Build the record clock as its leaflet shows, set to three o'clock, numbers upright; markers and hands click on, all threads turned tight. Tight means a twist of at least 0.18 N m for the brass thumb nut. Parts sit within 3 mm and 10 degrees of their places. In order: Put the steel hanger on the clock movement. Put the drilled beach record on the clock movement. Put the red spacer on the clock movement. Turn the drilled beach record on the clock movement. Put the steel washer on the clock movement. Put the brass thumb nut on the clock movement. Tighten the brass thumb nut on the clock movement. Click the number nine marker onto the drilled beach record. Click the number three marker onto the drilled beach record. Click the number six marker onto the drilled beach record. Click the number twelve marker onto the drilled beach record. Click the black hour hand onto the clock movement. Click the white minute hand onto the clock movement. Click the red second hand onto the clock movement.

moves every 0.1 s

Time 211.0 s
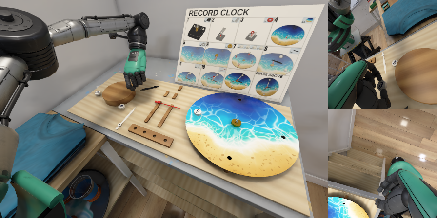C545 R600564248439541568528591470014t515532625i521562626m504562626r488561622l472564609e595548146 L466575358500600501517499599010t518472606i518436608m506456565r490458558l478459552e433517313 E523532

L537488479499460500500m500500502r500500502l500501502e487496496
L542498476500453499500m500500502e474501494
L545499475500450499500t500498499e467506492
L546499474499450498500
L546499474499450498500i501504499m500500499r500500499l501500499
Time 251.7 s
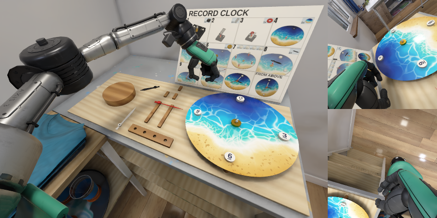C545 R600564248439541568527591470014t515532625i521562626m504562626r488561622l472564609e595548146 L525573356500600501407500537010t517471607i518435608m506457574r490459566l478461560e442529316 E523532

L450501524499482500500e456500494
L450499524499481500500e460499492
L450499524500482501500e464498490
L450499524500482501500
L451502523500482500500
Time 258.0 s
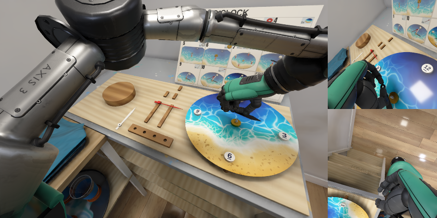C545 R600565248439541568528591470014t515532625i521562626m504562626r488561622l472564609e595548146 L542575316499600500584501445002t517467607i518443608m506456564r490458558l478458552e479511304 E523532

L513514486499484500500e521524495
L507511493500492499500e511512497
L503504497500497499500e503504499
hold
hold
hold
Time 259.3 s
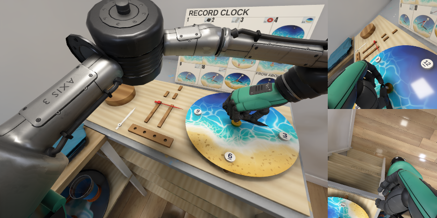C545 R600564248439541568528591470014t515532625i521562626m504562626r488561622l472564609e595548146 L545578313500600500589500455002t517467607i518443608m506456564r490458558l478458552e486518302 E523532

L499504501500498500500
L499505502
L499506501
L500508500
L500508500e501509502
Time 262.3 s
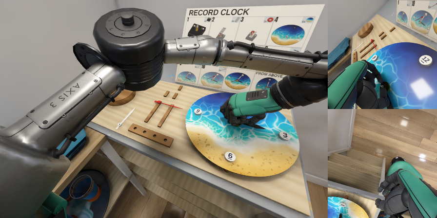C545 R600564248439541568528591470014t515532625i521562626m504562626r488561622l472564609e595548146 L545583313500600500588500453006t517468607i518440607m506456564r490458558l478458552e486522303 E523532

L500511499e500510502
L500513499
L500515499
L500515499t499501502i499501503
hold
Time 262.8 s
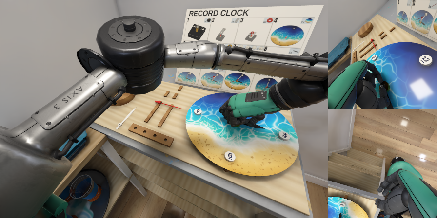C545 R600564248439541568528591470014t515532625i521562626m504562626r488561622l472564609e595548147 L545583314500600501589500453005t517468605i518440607m506456564r490458558l478458552e486524304 E523532

Lt499501503
hold
Lt499505503i498496504m500500501r500500501l500500501
L500512498t499506503i498493504m500501505r500502503
L500508498t500506504i498492504m500500506r500503504l501503503
L500505498t500506504i498491504m500500506r500503504l500501503
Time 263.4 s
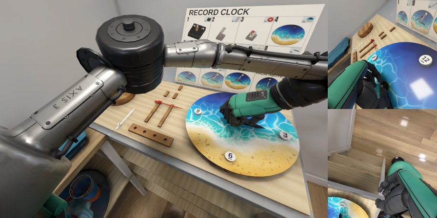C545 R600564248439541568528591470014t515532625i521562626m504562626r488561622l472564609e595548146 L545583313500600501588500453005t517469606i518440607m506457569r490460560l478459554e486523304 E523532

L500501499t500507503i498490504m500500505r500500502e500496499
L499495499t500507503i498490504r500500502l500500502e500491498
L499489499t500506502m500500502r500499504l501501504e499489498
L496479500t500499499i499498500e495481498
L489474501500499500500t501497498i501504498r500499501l500500502e490474499
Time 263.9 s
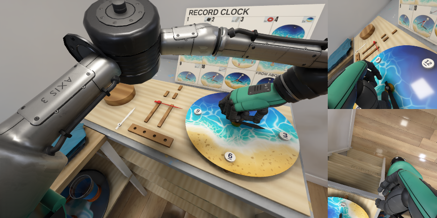C545 R600564248439541568528591470014t515532625i521562626m504562626r488561622l472564609e595548146 L544576312500600500588500453017t517475608i516430610m506456574r490460566l479461559e484518303 E523532

L473481503500498500500t500496498i501505497r500499500l500500501e476472505
Re500500500 L457492504500497500500e464471508
L449498505500496500500t500499499e460466504
L447500505499495501500e459471502
L447500505499495501500e457475500
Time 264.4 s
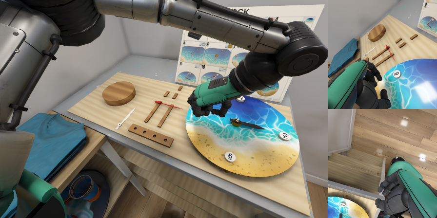C545 R600564248439541568528591470014t515532625i521562626m504562626r488561622l472564609e595548146 L519573315501600500591500459012t517472606i517434608m506456574r491460566l479461560e466501305 E523532

L448500504500496501500e460472493
L448499504500496501500e460475491
L447499505499496501500e457486494
L447500505499495501500e453493496
L447501505500495501500e451501497
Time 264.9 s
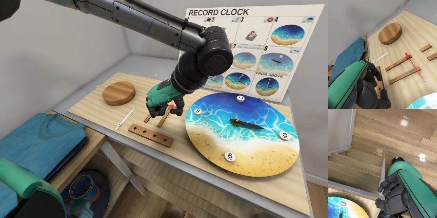C545 R600564248439541568527591470014t515532625i521562626m504562626r488561622l472564609e595548146 L491573317501600500594499467012t517472606i517434608m506456574r491460566l479461560e442491302 E523532

L448499505500496501500e448508497
L448500505500496501500
L447500506500496501500
L448501505500496501500e445525488
L452505504500496501500e450533489
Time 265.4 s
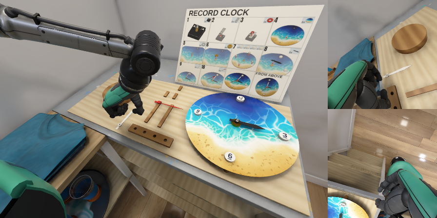C545 R600564248439541568527591470014t515532625i521562626m504562626r488561622l472564609e595548146 L466573319501600499596499473012t517472606i517434608m506456574r491460566l479461560e412499298 E523532

L459511504501496501500e458536490
L470516503e472528492
L480518502e485523496
L488518502500499501500e490520499
L492516501e494515500
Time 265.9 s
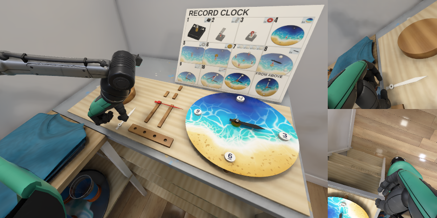C545 R600564248439541568528591470014t515532625i521562626m504562626r488561622l472564609e595548146 L451581321501600500597499477012t517472606i517434608m506456574r490460566l479461560e397514294 E523532

L495509500500499501500
L498503500
L500500500
hold
hold
hold
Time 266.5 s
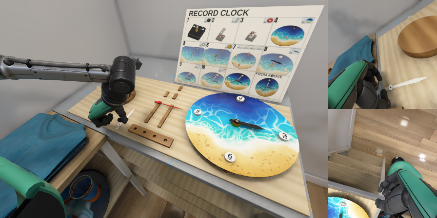C545 R600565248439541568528591470014t515532625i521562626m504562626r488561622l472564609e595548146 L450584321500600500597500477012t517472606i517434608m506456574r490460566l479461560e397516294 E523532

L501507502i500501500
L501514504500499500500t500497499i501504498m500500499r500500499l500500499
L501515504t500499500i500502500m500500501r499500500
L501513503500499500500t500496499i500504499m500500499r500500499l500500498
L500511501t500500501i500499501m500500501r500500501l501500500
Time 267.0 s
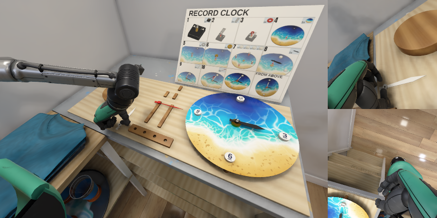C545 R600565248439541568528591470014t515532625i521562626m504562626r488561622l472564609e595548146 L450589322500600500598500478009t517470606i518436607m506457574r490460565l478461559e399517297 E523532

L500509500
L500505500l500500501
Lt500501500
hold
Lt500501500
Lt500497500i500502500
Lt500495500i500504500
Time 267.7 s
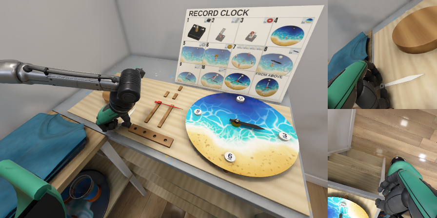C545 R600565248439541568528591470014t515532625i521562626m504562626r488561622l472564609e595548146 L450592322500600500598500479007t517469606i518436607m506457574r490460566l478461559e399518297 E523532

hold
Li500504500
Li500504500
Lt500499500i500504500
Lt500498500i500505500
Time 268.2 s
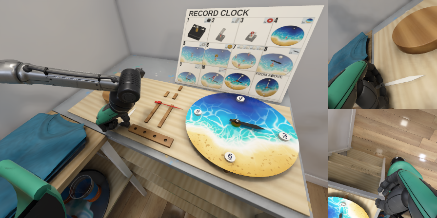C545 R600565248439541568528591470014t515532625i521562626m504562626r488561622l472564609e595548146 L450592323500600500598500479002t517465606i518440608m506457574r490460566l478461559e399518297 E523532

Lt500501499i500501499
Lt501499498i501503498m500500498r500500498l501500498
Lt501498498m500500497r500500497
Lm500500497l501500497
Lt500497499m500500497r500500497
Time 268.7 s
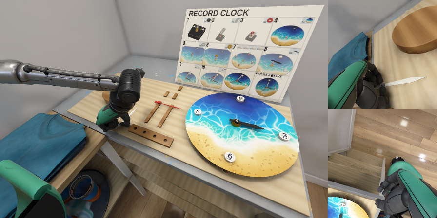C545 R600565248439541568528591470014t515532625i521562626m504562626r488561622l472564609e595548146 L450592322500600500598500479001t518465605i519441607m506456571r490460563l479461557e399518297 E523532

Lm500500497r500500497l500500498
Lm500500497r500500497l500500498
Lm500500497r500500497l500500498
L500499500i500503499m500500497l500499498
L500490500m500500497r500499498
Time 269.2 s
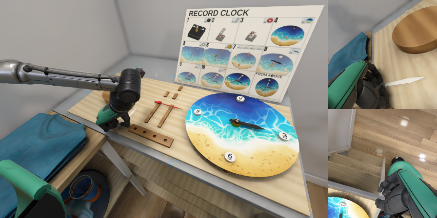C545 R600565248439541568528591470014t515532625i521562626m504562626r488561622l472564609e595548146 L450592322500600500598500479001t518465606i518441607m506456566r491460559l479460554e399518297 E523532

L500480500
L500472499m500499499l500499499e497492494
L502468499r499499499e497489494
L512469499e507485501
L524473498e520479509
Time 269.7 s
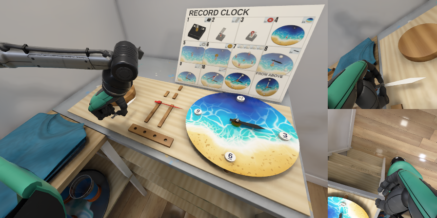C545 R600564248439541568528591470014t515532625i521562626m504562626r488561622l472564609e595548146 L453578322500600500598500479002t518465606i518441607m506455565r490458558l478459552e399513295 E523532

L538484496500500500500
L548494495
L552500495e553480520
L553500495e556476513
L552500494e558476506
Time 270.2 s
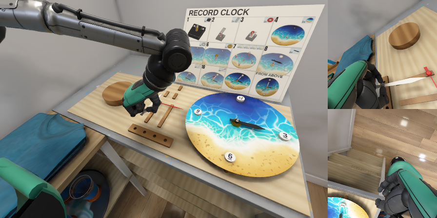C545 R600564248439541568528591470014t515532625i521562626m504562626r488561622l472564609e595548146 L480573319499600500598501479002t518465606i518441607m506455565r490458558l478459552e424500304 E523532

L552500494e557481502
L552500494e553488500
L552500495e552489495
L551500495e552496494
L552500495e548504495
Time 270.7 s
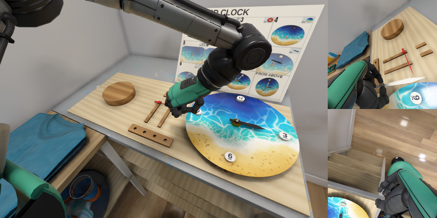C545 R600564248439541568528591470014t515532625i521562626m504562626r488561622l472564609e595548146 L508573316499600500598501479002t518465606i518441607m506455565r490458558l478459552e455493303 E523532

L552500495e546510495
L551500495500500499500e546512492
L551500495e544519493
L550500496e540530497
L542504497e533534499
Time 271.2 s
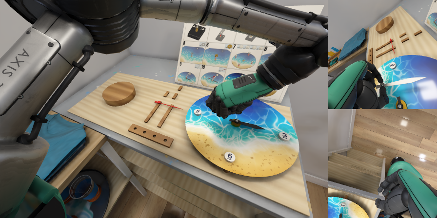C545 R600564248439541568528591470014t515532625i521562626m504562626r488561622l472564609e595548146 L534573313499600500598501479002t518465606i518441607m506455565r490458558l478459552e480503300 E523532

Re500501501 L532510497e525533499
L522513498e518530500
L514513500e511523500
L507508501
L502502500500500499500
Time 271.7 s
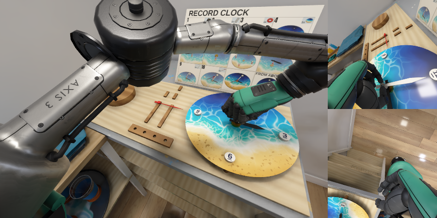C545 R600565248439541568528591470014t515532625i521562626m504562626r488561622l472564609e595548146 L545579312499600500598501479002t518465606i518441607m506455565r490458558l478459552e489517299 E523532

hold
hold
L500502501501497500500
L500505501500494500500
L500508501
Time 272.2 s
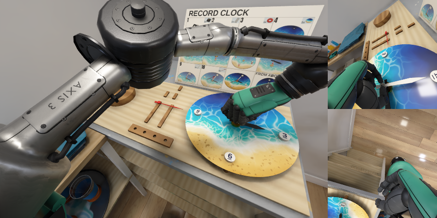C545 R600565248439541568528591470014t515532625i521562626m504562626r488561622l472564609e595548146 L545580313500600500599500484002t518465606i518441607m506455565r490458558l478459552e490518299 E523532

L499508501500498500500
L499505500
hold
hold
hold
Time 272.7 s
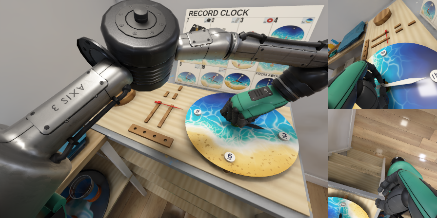C545 R600565248439541568528591470014t515532625i521562626m504562626r488561622l472564609e595548146 L545582313500600500599500485002t518465606i518442607m506455565r490458558l478459552e490519299 E523532

L500500500500498500500e502495497
L500500500500496500500e504488493
L500499500500497500500
hold
hold
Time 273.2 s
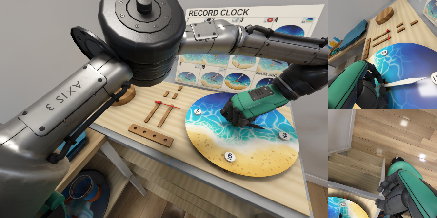C545 R600564248439541568528591470014t515532625i521562626m504562626r488561622l472564609e595548146 L545582313500600500599500489002t518465606i518442607m506455565r490458558l478459552e491516298 E523532

Lt500499500i500502500
Lt501500500i500501500
Lt500501500i500499500
Lt500502500i500498500
Lt500503501i500497500
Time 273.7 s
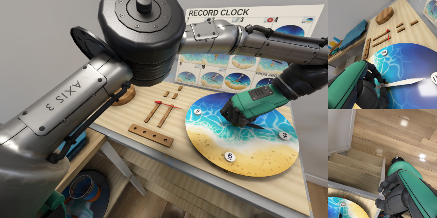C545 R600564248439541568528591470014t515532625i521562626m504562626r488561622l472564609e595548146 L545582313500600500599500489004t518467606i518441607m506455565r490458558l478459552e491516298 E523532

Lt500503500i500497500
Lt500503500i499496500m500501504r500501503l500500502
Li499496500m500500506r500501504l500500503
Lm500501507l500500503
Lt500501500m500500505r500500502l501502503
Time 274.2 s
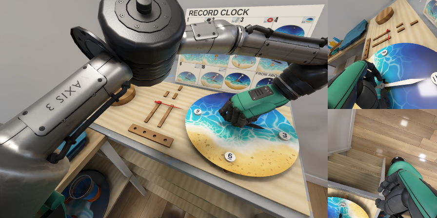C545 R600564248439541568528591470014t515532625i521562626m504562626r488561622l472564609e595548146 L545582313500600500599500489010t518471606i518435607m506457572r490459561l478459556e491516298 E523532

Lr500500502l501502503
Lm500500502r500500502l501501503
L500498500r500500502l500500502
L500494500r500500502
L500493499r500500502l500500501
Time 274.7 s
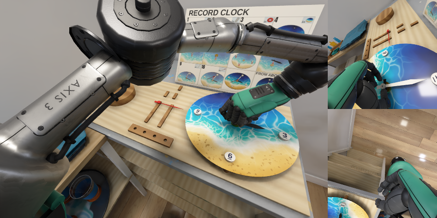C545 R600564248439541568528591470014t515532625i521562626m504562626r488561622l472564609e595548146 L545581313500600500599500489010t518471606i517435607m507457574r490459564l478461559e491516297 E523532

hold
hold
hold
L499500500500507500500t500498500e494504505
L499500500500517500500t500497499i500502499m500500499r500500499l501500499e490509510
L500500501500527500500t500498500i500502500m499500500r500501500l501500500e487510512
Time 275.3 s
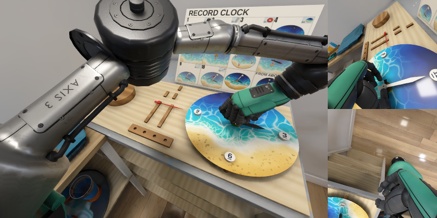C545 R600564248439541568528591470014t515532625i521562626m504562626r488561622l472564609e595548146 L545580313500600500598500481010t518470606i518435607m507457574r490459566l478461560e489517300 E523532

L500500501500535500500i500501500e484510514
L500500500501542499500t500498499i500502499m500500498r500500499l500500499
L500500500501545499500t500501500i500500501m500500501r500500501l500500501e477485510
L500499500501546500500t500499500i500502500m501500500r500500499l500500499
L500499500500546500500t500500501i500501501m500500502r500500501l500500501e471484509
